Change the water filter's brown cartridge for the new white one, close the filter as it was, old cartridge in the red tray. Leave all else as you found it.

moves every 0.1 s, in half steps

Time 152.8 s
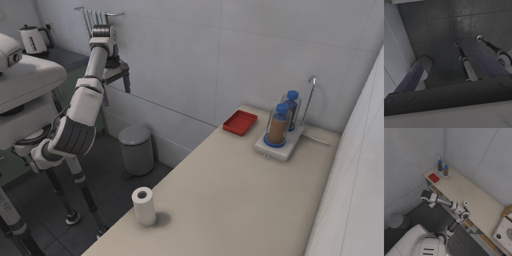C535 R429609451501600500453500412110e423595372

hold
R500496500
R500488500e500488500
R500478500e500476500
R500466500e501464498
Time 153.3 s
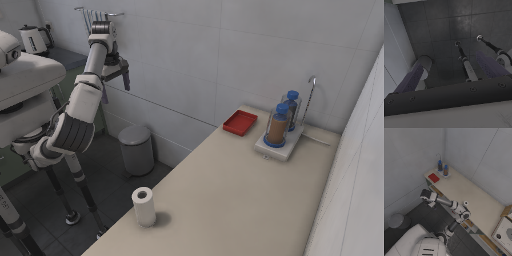C535 R429605451501600500453500412110e423593372

R500458500e500458500
R500448500e500452503
R500446500e499452504
R500450500e499454502
R500456500e500456500
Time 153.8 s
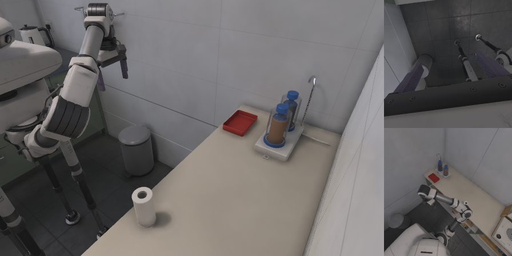C535 R429592451501600500453500412110e423581373

R500458500e500456500
R500458500e500456500
R500456500e500456500
R500454500e500456500
R500454500e500456500
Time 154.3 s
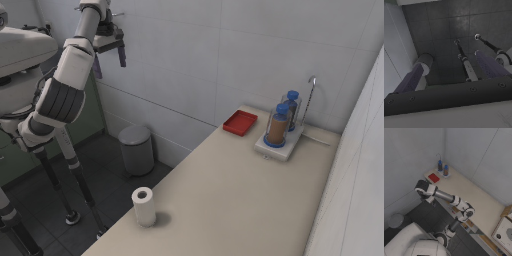C535 R429580451501600500453500412110e423569373

R500456500e500456500
R500458500e500456500
R500460500e500458500
R500458500e500458500
R500458500e500458500
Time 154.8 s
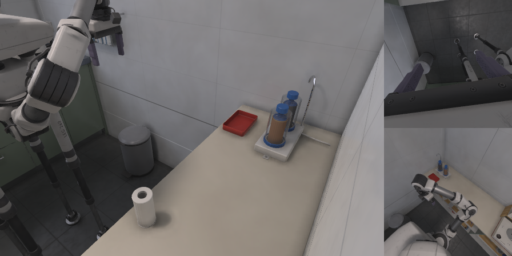C535 R429569451501600500453500412110e423558373

R500458500e500458500
R500460500e500458500
R500464500e501460498
R500472500e501464496
R500482500e501476496
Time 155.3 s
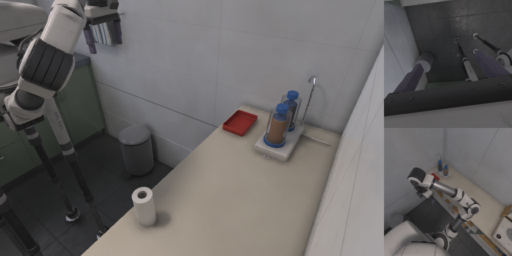C535 R429560451501600500453500412110e423547372

hold
hold
hold
hold
hold
B501501500
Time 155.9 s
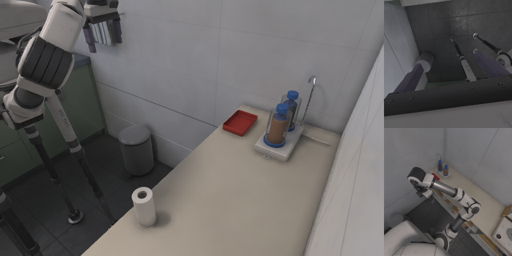C535 R429560451501600500453500412110e423546372

B503504499
B507510498
B512516497
B517522496
B521527495
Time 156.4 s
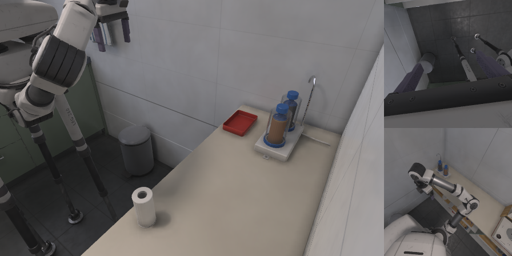C535 R437560453501600500452500412110e429546374

B525531494
B528535493
B530538493
B532541492
B533542492
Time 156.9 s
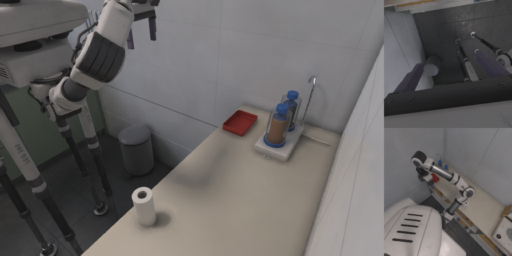C535 R460560460501600500450500413110e449546381

B534543491
B534543492
B533542492
B532541492
B530538492
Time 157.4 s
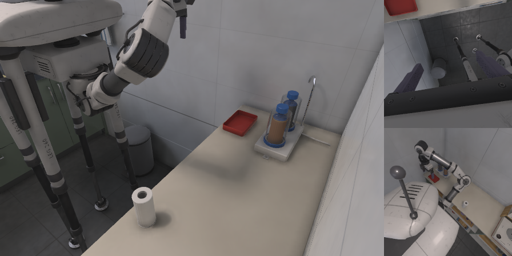C535 R484560466501600500448500415110e473546388

B527535493
B524531494
B520526495
B517521496
B512515497
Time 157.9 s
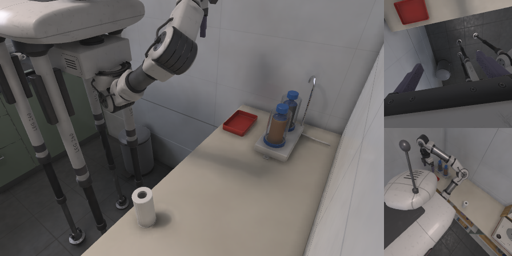C535 R504560471500600500446500416110e490546393

B508510498
hold
hold
hold
hold
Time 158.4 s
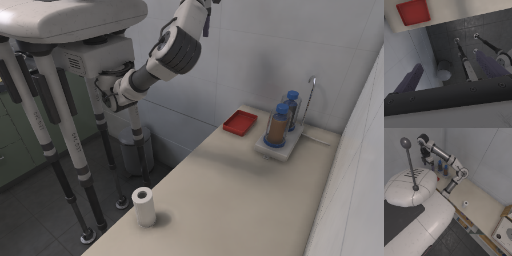C535 R505560471501600500445500416110e493546393

hold
R511506496500502500460
R525512490502510501460e495502490
R545524481502538501460
R562532474500568500460
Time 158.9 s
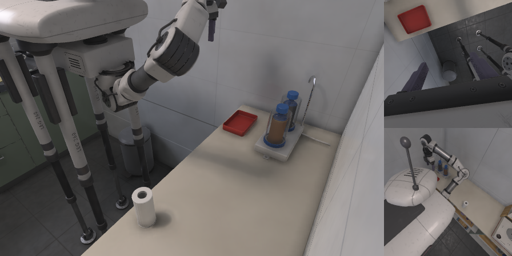C535 R512563469500600500431500428081e491546391

R568534474499594502472e478494486
R565532474500612500500e489500491
R564530476498618499500e497504492
R561530476498620499500e500504494
R562530477500620500500e503506497
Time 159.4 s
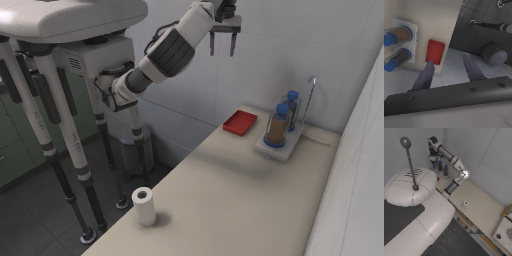C535 R529572462500600500402500521060e489546388

R561530476500620500500e525532495
R561530476498620499500e527532497
R562532477498620499500e524526500
R561532476498620499500e511510502
R559532477500620500500e516514503
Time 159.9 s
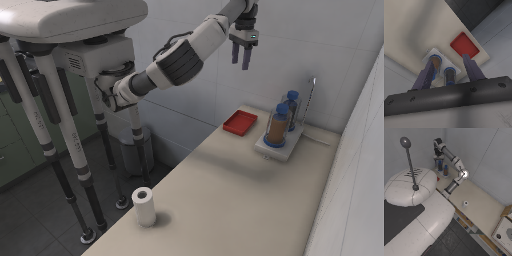C535 R545580456500600500473500596060e494552388

R561530476500620500500e516516506
R562530477500620500500e519516509
R561530476498622499500e515508510
R559530477498620499500e521516510
R561532476498620499500e521512513
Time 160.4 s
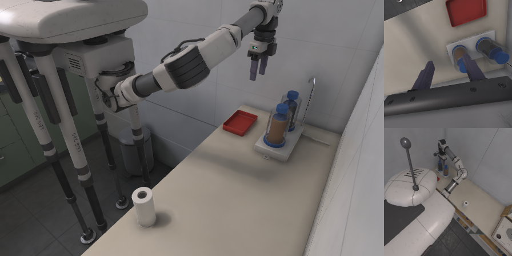C535 R562588451500600500572500569060e498556391

R562532477500620500500
R562530477500620500500e521510518
R561530476498618499500e525518520
R566536473498604499500e528520522
R568534474500586500500
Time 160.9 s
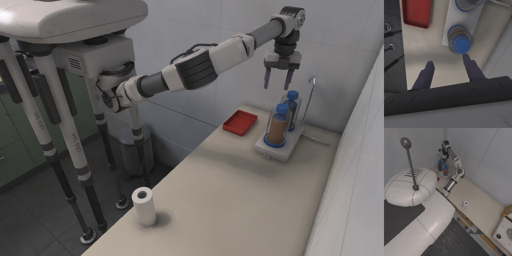C535 R579596445500600500597500475060e504559396

R555526479500552500500
R536518486498522499500
R517508493
hold
hold
R500500500500500500500
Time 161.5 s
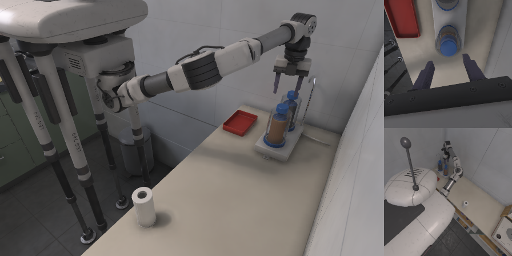C535 R585599442500600500591500459060e508561400

hold
R500502500500500500494
R500510503
R505522504500498500500
R506542505500494500500
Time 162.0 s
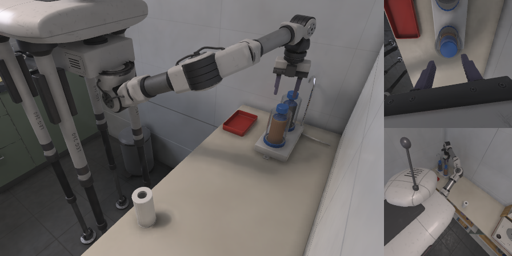C535 R586601443500600500591500459054e508562400

R508558507500492500500
R505564504500494500500
R503558503500496500500
R500542500
R500528500
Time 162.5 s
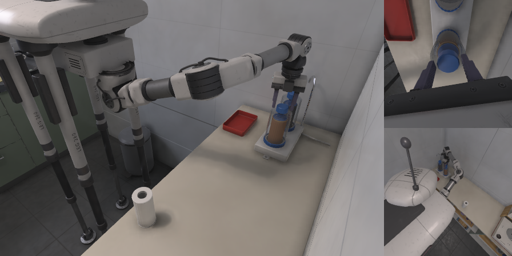C535 R587615444500600499593500464054e510569397

R500514500
hold
hold
R500500500501498498460
R500500500500498500460
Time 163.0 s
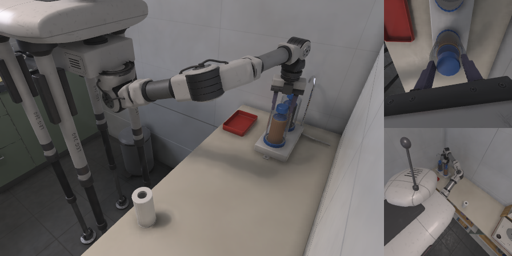C535 R587617444500600500593500464054e510569397

R500500500500500500460
R500500500
hold
hold
R500500500502500501460
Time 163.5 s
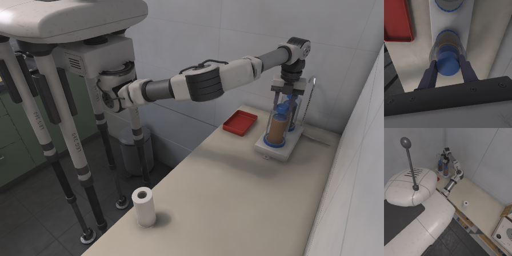C535 R587617443500600500593499464043e510569397

R500500500502500501490
R500500500500494500490
R500500500500464500490
R500500500502428501500
R500498500500402500500
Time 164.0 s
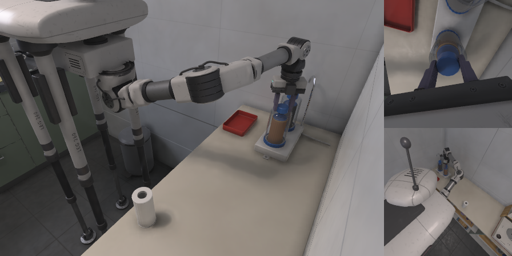C535 R587617443500600500600500496043e510570396

R500498500500388500500
R500498500500384500500
R500498500500384500500
R500498500500384500500
R500498500500384500500
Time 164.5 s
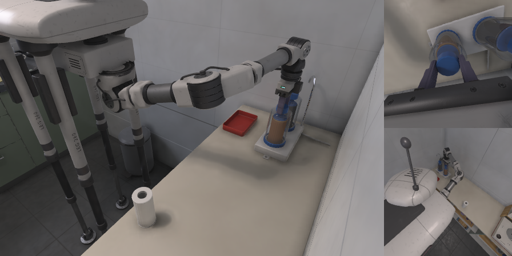C535 R587617443500600500554500584043e511574396

R500498500500384500500
R502498501500384500500
R502498501500384500500
R502498501500384500500
R502498501500384500500
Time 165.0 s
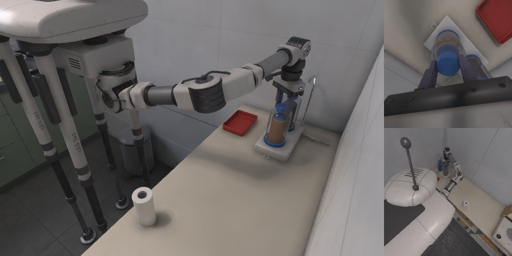C535 R587617443500600500454500589043e512577395

R502498501500384500500
R500498503500384500500
R500498503500384500500
R500498503500384500500
R500498503500384500500
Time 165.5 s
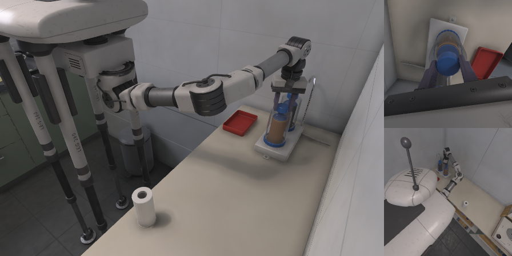C535 R587617443500600500400500506043e512579395

R500498503500384500500
R500498503500384500500e499492502
R500498503500384500500
R500498503500384500500
R500498503500384500500
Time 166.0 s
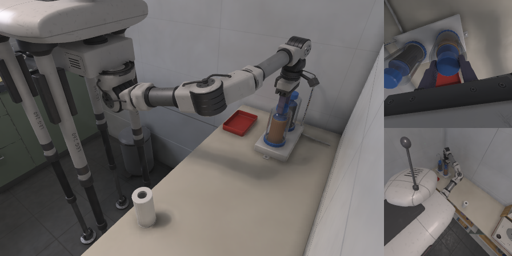C535 R587617443500600500445500417043e513579396

R500498503500386500500
R500498503500394500500
R500498503500410500500
R499498502500444500500
hold
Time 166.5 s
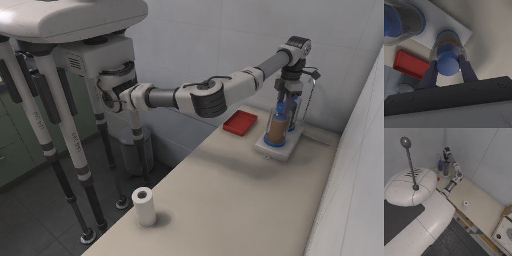C535 R587617443500600500515500401043e513580396

hold
hold
R500498503500500500510
hold
hold
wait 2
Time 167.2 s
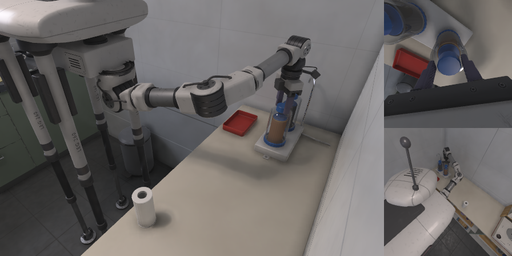C535 R587616444500600500516500401053e513580396

hold
R500500497500520500500
R498500499500554500500
R500500500500584500500
R500500500500604500500
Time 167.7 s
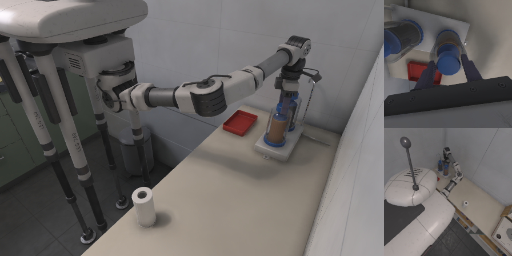C535 R587617443500600500473500404053e513580396

R500500500500612500500
R500500500500616500500
R500500500500616500500
R500500500500616500500
R498500499500616500500
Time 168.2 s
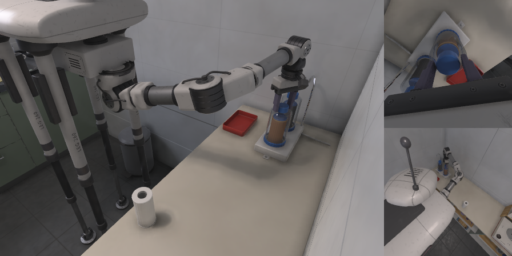C535 R587617444500600500403500475053e512577396

R500500497500616500500
R501500498500616500500
R500502500500616500500
R500500500500616500500
R500500500500616500500
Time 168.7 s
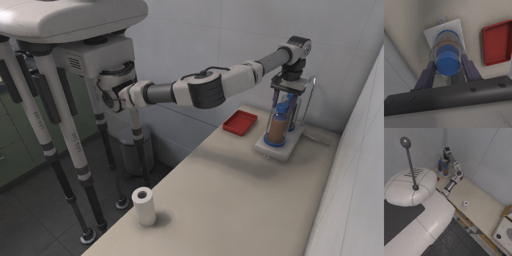C535 R587617443500600500430500571053e511574396

R500500500500616500500
R500500500500614500500
R500500500500614500500
R500500500500616500500
R500500500500616500500
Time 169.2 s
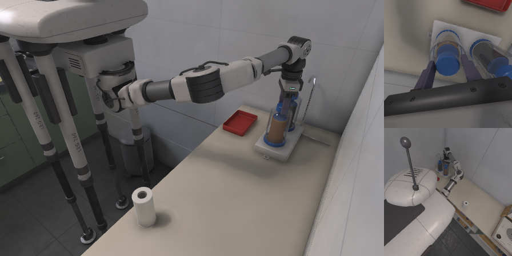C535 R587617443500600500526500597053e510570396

R498500499499616502500
R500500500499616502500
R500500500500616500500
R501500498500616500500
R500500497500616500500e501504498
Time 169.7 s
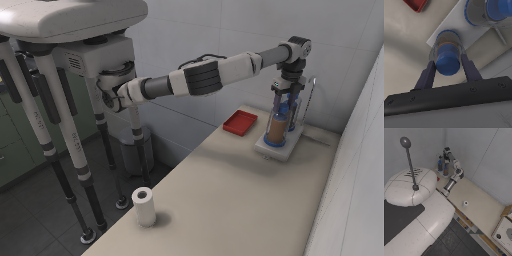C535 R587617443500600500597500526053e509566398

R500500500499610502500
R500500500500600500500
R500498500500574500500e499494502
R498500499500536500500
R500502500
